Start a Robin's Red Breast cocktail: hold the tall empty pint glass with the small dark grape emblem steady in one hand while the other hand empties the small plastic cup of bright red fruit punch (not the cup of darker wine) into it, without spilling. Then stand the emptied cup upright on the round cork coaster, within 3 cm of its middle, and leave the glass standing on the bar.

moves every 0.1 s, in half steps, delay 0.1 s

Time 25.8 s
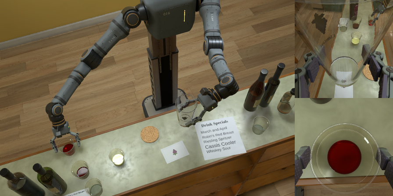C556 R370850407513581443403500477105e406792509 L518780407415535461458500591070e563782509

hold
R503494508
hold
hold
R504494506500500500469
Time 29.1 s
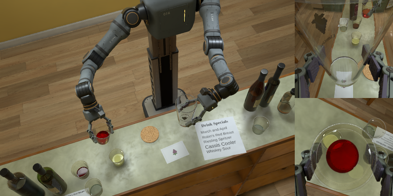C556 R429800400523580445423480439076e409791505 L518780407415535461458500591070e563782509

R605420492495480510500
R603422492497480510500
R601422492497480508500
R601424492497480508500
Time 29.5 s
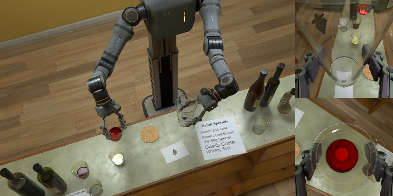C556 R445787397525581446432475431076e423793493 L518780407415535461458500591070e563782509

R601424492495480508500
R601424492495482508500
R601422492495482508500
R599422493495482510500
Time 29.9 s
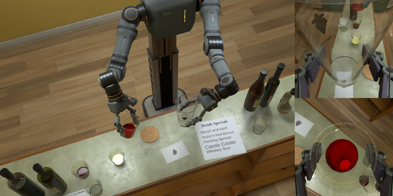C556 R462775395527581448441471425076e440788483 L518780407415535461458500591070e563782509

R599422493495480510500
R599422493495480510500
R601424492495480508500
R601424492495482508500
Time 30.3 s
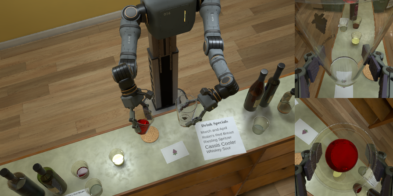C556 R478763393528581449452466419076e455779477 L518780407415535461458500591070e563783509

R601424492495482508500
R599424493495482508500
R591428495495482508500
R578436498495486508500
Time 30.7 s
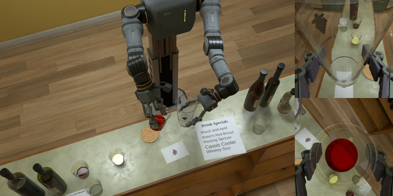C556 R494751390530582451462463415076e468765476 L518780407415535461458500591070e563783509

R558452498496490506500
R540466501498492504500
L499496508
R508490505
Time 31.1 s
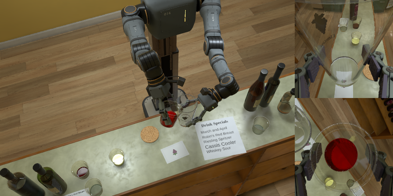C556 R504744389530583452469461413076e475751477 L518780407415535461458500591070e563783509

hold
R502498506
hold
hold
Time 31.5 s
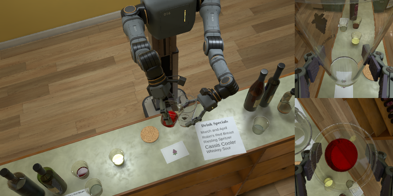C556 R504743389531582452470461413076e475750478 L517780407415535461458500591070e563783509

hold
hold
R500500506
hold
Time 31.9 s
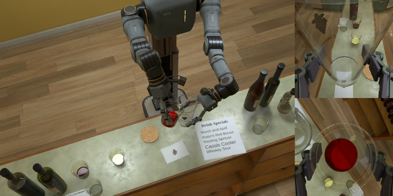C556 R504743389531582452470461413076e475750478 L518780407415535461458500591070e563783509

hold
hold
R501498508
hold
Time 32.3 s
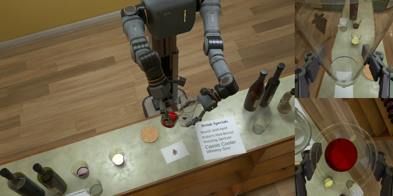C556 R504744389531582452469461413076e475750478 L517780407415535461458500591070e563783509

hold
R503496508496500502500
R505494510494498506500
R511492513485496511500
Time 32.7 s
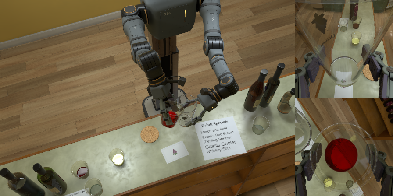C556 R504744389530582451470460414076e475750478 L517780407415535461458500591070e563783509

R515488515479494516500
R521486518472492522500
R523484520468490528500
R525482520466490530500
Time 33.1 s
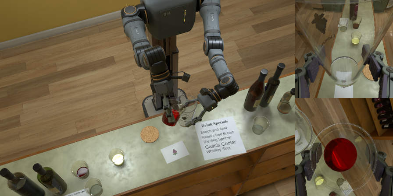C556 R506742390525578443477447418076e478756478 L517780407415535461458500591070e563783509

R525482520466490530500
R521484518466490528500
R517486515468490526500
R513488513468490524500
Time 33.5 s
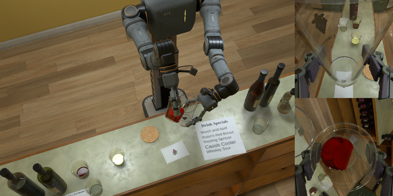C556 R510740393516569429492430429076e485765479 L518780407415535461458500591070e563783509

R511488511468492522500
R509490509470492522500
R509490509470492522500
R509490509470492520500
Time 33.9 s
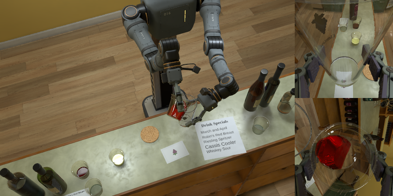C556 R512739394512557419505418443076e490773482 L518780407415535461458500591070e563783509

R511490511470490520500
R509488511470490520500
R509488511471492518500
R509488513471492518500
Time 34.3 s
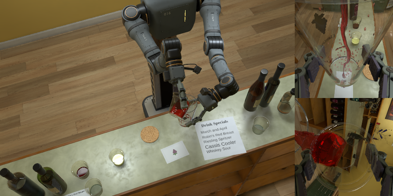C556 R513737394511544411517411458076e493781485 L518780407415535461458500591070e563782509

R509488513471492516500
R511486513469492518500
R511486513469492518500
R513488515467490518500
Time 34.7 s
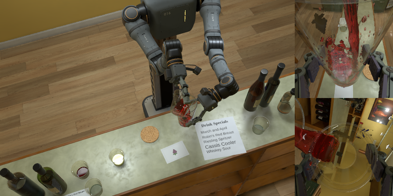C556 R515736396511529405528407475076e496788489 L518780407415535461458500591070e563782509

R511488517467490518500
R511490517467492516500
R509490517471492514500
R507492513477494510500
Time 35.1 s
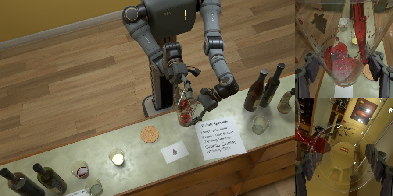C556 R516734398514512402538408494076e498796494 L518780407415535461458500591070e563782509

R505494510485496507500
R504496506492498503500
R502496506
hold
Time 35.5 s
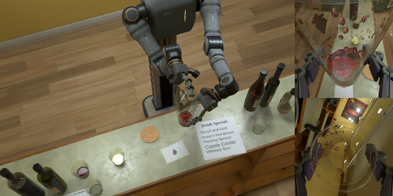C556 R517733398516505401541409502076e499800497 L518780407415535461458500591070e563782509

hold
hold
hold
R500498504
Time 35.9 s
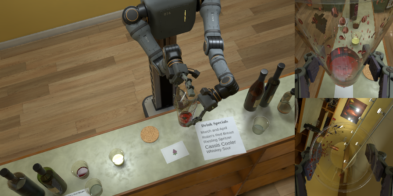C556 R517733399516504401541409503076e498800497 L518780407415535461458500591070e563782509

hold
hold
R500496504
R500496504
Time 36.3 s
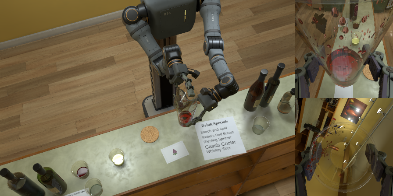C556 R517734398516504401541409503076e498800497 L518780407415535461458500591070e563782509

hold
hold
hold
hold
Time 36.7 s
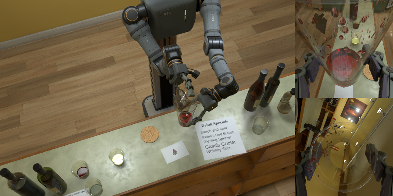C556 R517733398516505401541409503076e498800497 L518780407415535461458500591070e563782509

R500496504502500498500
R498496502506502496500
R494496500515504491500
R492496495523508488500
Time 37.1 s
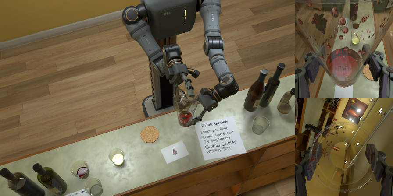C556 R517733398516506401540408501076e498799496 L518780407415535461458500591070e563782509

R488496493531510484500
R487496491538510481500
R484498493542512479500
R478502494542512477500
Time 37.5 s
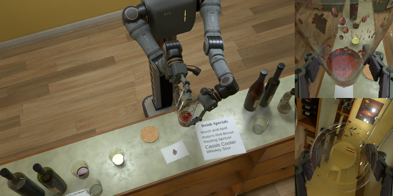C556 R515733396512522403531407482076e497792492 L518780407415535461458500591070e563783509

R466516499542512475500
R451530508538512473500
R431552517536514471500
R414568526534514470500
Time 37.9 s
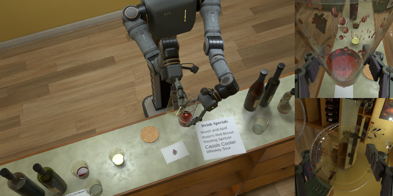C556 R510737395511543410516410459076e492783485 L518780407415535461458500591070e563783509

R401582531534514468500
R397588532534514468500
R395592534535516466500
R395594534535516466500
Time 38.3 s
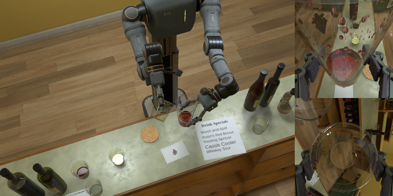C556 R494750399513557419496419442076e478789482 L518780407415535461458500591070e563783509

R399594537534516468500
R405596537534514468500
R423602540532514468500
R445608542532514468500
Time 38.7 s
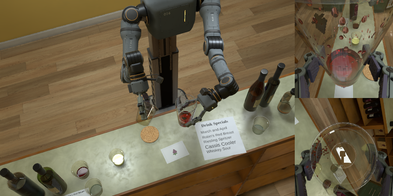C556 R477766404518569430476434429076e456796483 L517780407415535461458500591070e563783509

R472618546532514468500
R494624550532514468500
R508632551532514468500
R514632551532514468500
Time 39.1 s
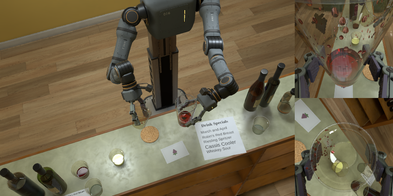C556 R472786411526577441460453422076e437803492 L517780407415535461458500591070e563782509

R516634551532512468500
R516634551530512468500
R514634551530512470500
R514632551530514470500
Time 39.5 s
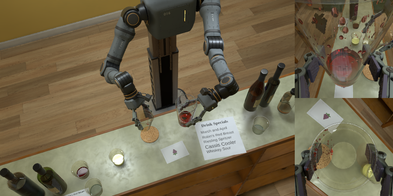C556 R475809418536581453447476419076e427810504 L518780407415535461458500591070e563782509

R513626545526512474500
R511618537522510478500
R508608527515506485500
R505600518
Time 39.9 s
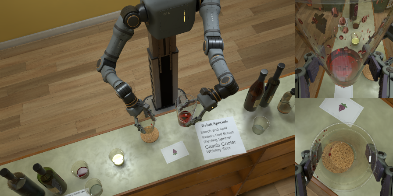C556 R477830425545581462439496420076e421814515 L517780407415535461458500591070e563782509

R503586512504500496500
R501572508
R502552506
R500536504
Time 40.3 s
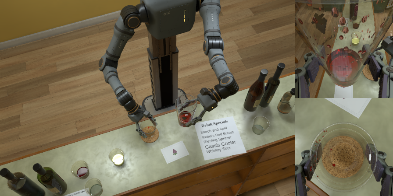C556 R477844426547581464439500421076e422819520 L518780407415535461458500591070e563782509

R500522504
R500512504
hold
hold
